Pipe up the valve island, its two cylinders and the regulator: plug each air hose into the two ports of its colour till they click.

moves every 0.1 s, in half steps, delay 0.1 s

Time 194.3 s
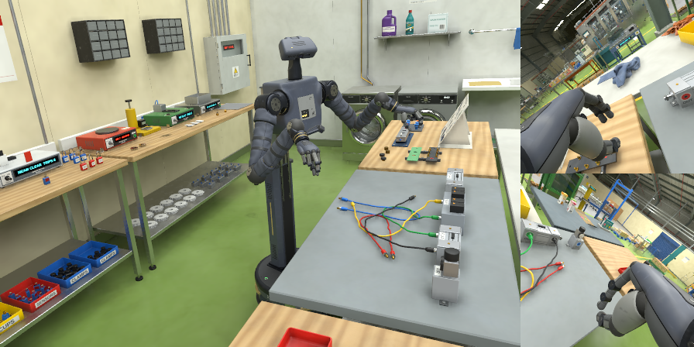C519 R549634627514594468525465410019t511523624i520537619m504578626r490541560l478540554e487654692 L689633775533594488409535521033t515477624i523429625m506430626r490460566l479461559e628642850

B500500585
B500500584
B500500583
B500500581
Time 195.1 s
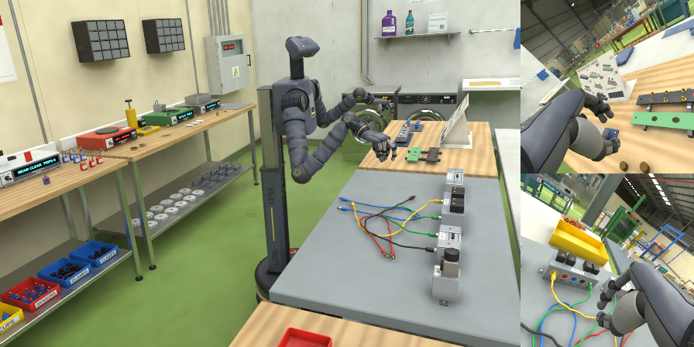C519 R623634655528594478565465433019t511523624i520537619m504578625r490541560l478540554e537654683 L675633853535594505410535475033t515477624i523429625m506430626r490460566l479461559e585642890

B500500568
B500500564
B500500560
R499498499 L501500499 B500500557
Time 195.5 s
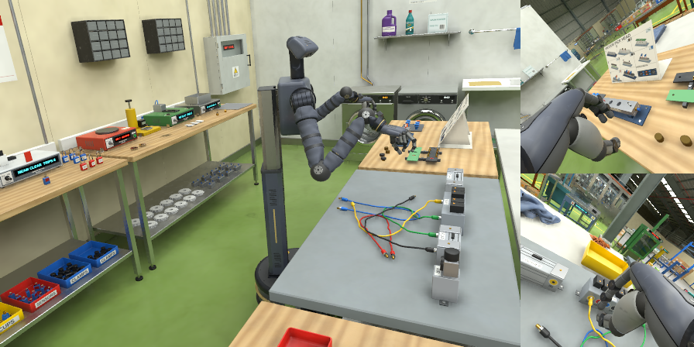C519 R648634677532594484578465448019t511523624i520537619m504578626r490541560l478540554e558654686 L658633881533594512417535457033t515477624i523429625m506430626r490460566l479461559e563642899

B500500554
R499500499 B500500550
B500500545
B500500540
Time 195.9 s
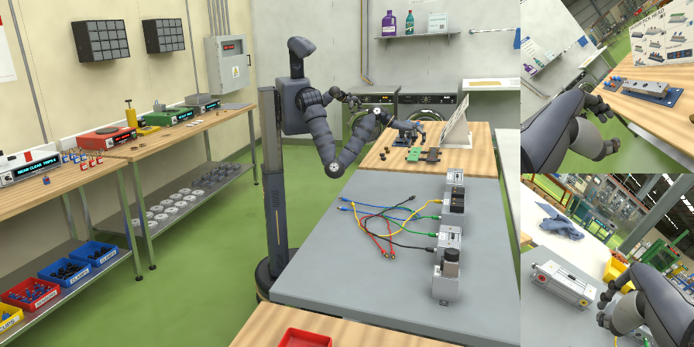C519 R664633698534594490585465461019t511523624i520537619m504578626r490541560l478540554e573654692 L641634901531594517425535444033t515477624i523429625m506430626r490460566l479461559e544642902

B500500536
B500500532
L501498499 B500500527
R499500499 B500500522
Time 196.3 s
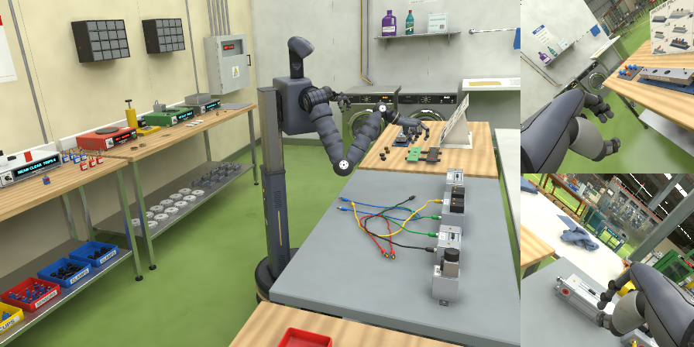C519 R673633713535594493589465471019t511523624i520537619m504578625r490541560l478540554e584654697 L627634912529594521432535436033t515477624i523429625m506430626r490460566l479461559e531642903

B500500517
R500500497 L500500497 B500500512
B500500507
L501500499
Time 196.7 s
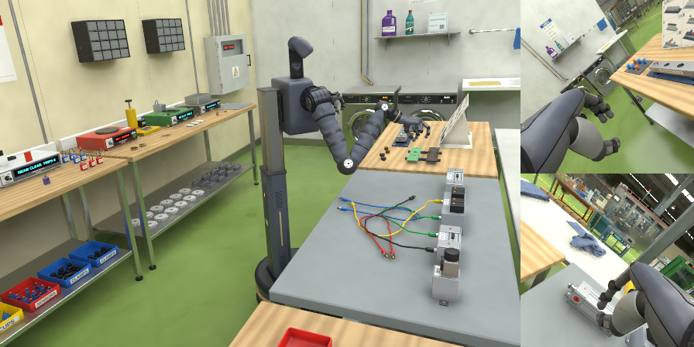C519 R676633721535594495591465476019t511523624i520537619m504578625r490541560l478540554e588654700 L620633917527594522435535432033t515477624i523429625m506430626r490460566l479461559e525642903

hold
hold
hold
R509508486500502500500t504500501i503518506m503492500r500499503l500499502
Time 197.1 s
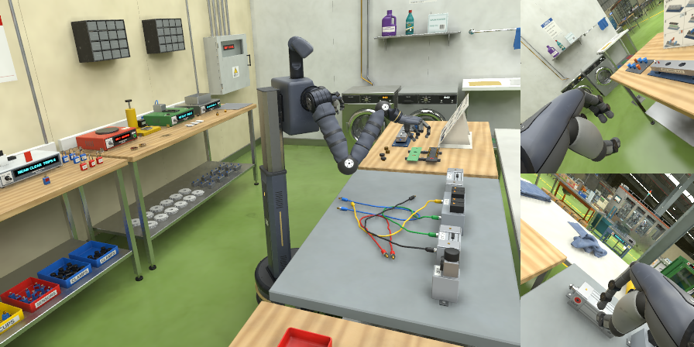C519 R677634721535594496591465477019t511523624i520537619m504578625r490541560l478540554e589654701 L620633917527594522436535432033t515477624i523429625m506430626r490460566l479461559e525642903

R521520470500504500500i505530506
R522536450501512501500
R514550433503520503500t501500500i500518502r500500502l501500502
R495558428504526502500r500500502
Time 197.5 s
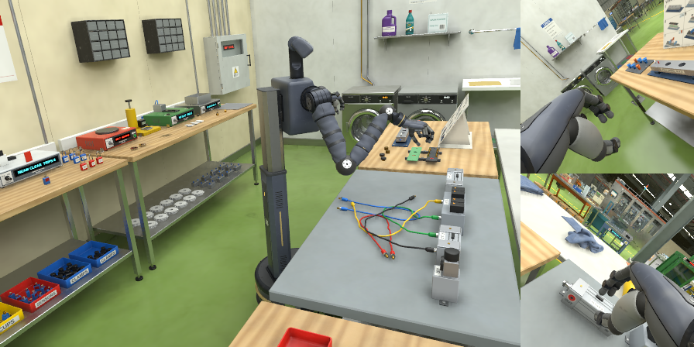C519 R680639713534594494589466470029t515523625i525564625m507571625r490540563l478539556e586654700 L620633917527594522435535432033t515477624i523429625m506430626r490460566l479461559e525642903

R478558430504526502500i499504500r500500502
R466558434503526503500r500500502l500500502
R457558439503524503500
R448560444501524501500
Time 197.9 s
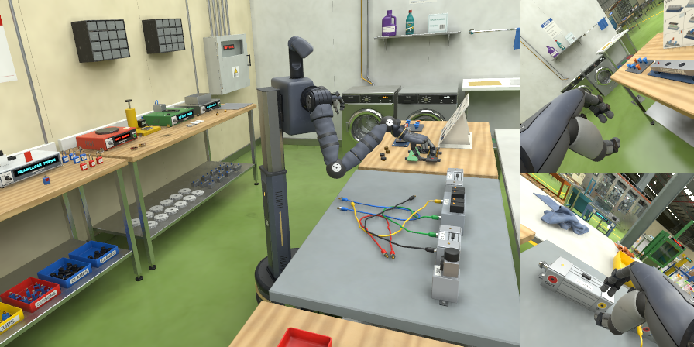C519 R675652698531595491583469453032t515523624i524570625m507570625r490540565l479539559e575658701 L620633917527594522435535432033t515477624i523429625m506430626r490460566l479461559e525642903

R444560449503524500500
R442558456501524499500
R439560461501524499500e425508529
R440566465501524499500e430506533
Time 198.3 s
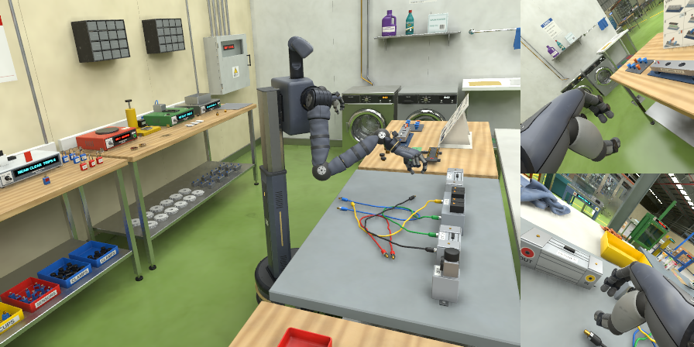C519 R663665687529595487573470439032t515523624i524570625m507570625r490540566l479539559e559661705 L620633917527594522435535432033t515477624i523429625m506430626r490460566l479461559e525642903

R446568468500524500500e437500523
R463560477500518500500e455494504
R482548487500512500500e474494502
R493526493e491500505
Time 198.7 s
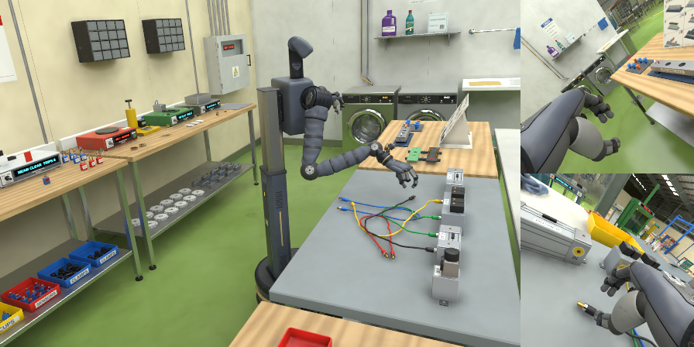C519 R652678681527595484563470428032t515523624i524570625m507570625r490540566l479539559e546661710 L620633917527594522436535432033t515477624i523429625m506430626r490460566l479461559e525642903

R499508499e498502504
hold
hold
R509512497510508510500t500502500i500498500m500498500
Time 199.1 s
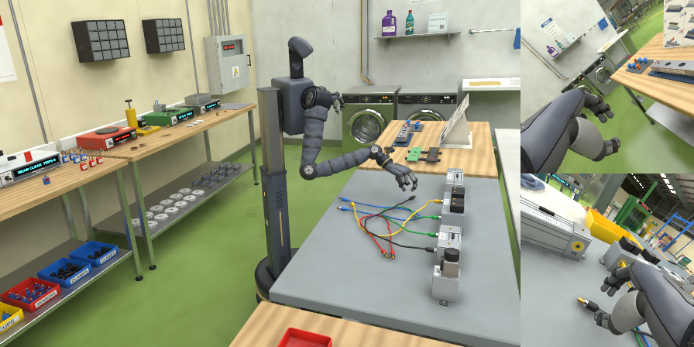C519 R652681681527595483561470427032t515523624i524570625m507570625r490540566l479539559e545661710 L620633917527594522435535432033t515477624i523429625m506430626r490460566l479461559e525642903

R516524493518514522500t500507499i500497500m500496499
R519528494520516528500t500502500i500498500m500498500
R514528495522516529500t500509498i500496499m500495498r500500499l500500499
R509526497516512523500t500498500i500500501m500501500r500500501l501500500
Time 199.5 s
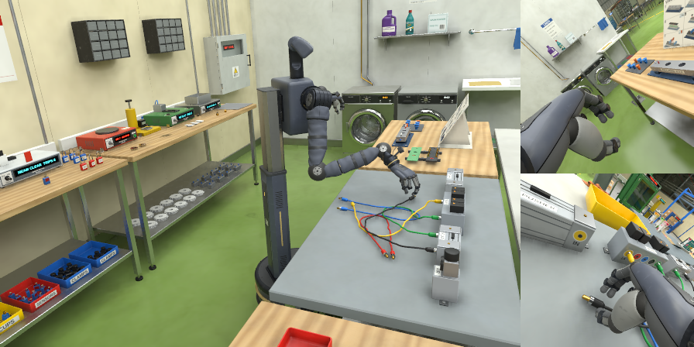C519 R654686680511599494557489419025t515527624i524568625m507567625r490540566l479539559e555662710 L620633917527594522435535432033t515477624i523429625m506430626r490460566l479461559e525642903

R504524499509508516500i500501500
R500518500r500500501l500500501
R500512500501502501500t500498501
R500508500
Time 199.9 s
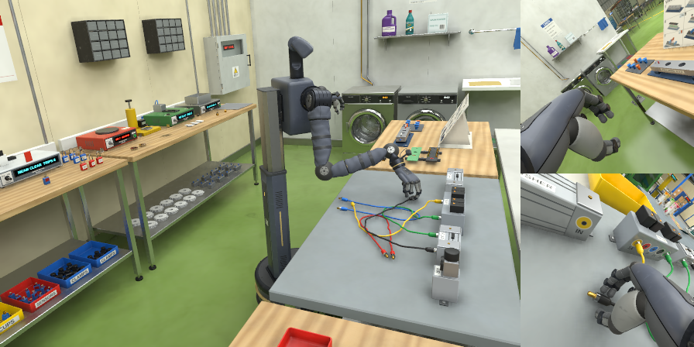C519 R655690680501600500553500415027t515526624i524568625m507568625r490540566l479539560e563663710 L620633917527594522435535432033t515477624i523429625m506430626r490460566l479461559e525642903

hold
hold
Rt500504500i500497500m500497500
Rt500505500i500496500m500496500
Rt500506500m500496500
